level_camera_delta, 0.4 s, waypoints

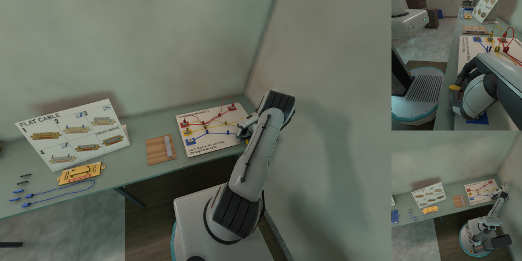R 323 772 511, 3 84 -54, -100 0 -6, 0, tips 25 51 154, 27 82 155, 9 61 97, -14 57 87, -30 57 78. Base. Camera 1580, 0 78 62, 100 0 0

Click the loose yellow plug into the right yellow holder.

R500500500500500500500t503523487i503479488m500501494r499502494l499502495 B500500500
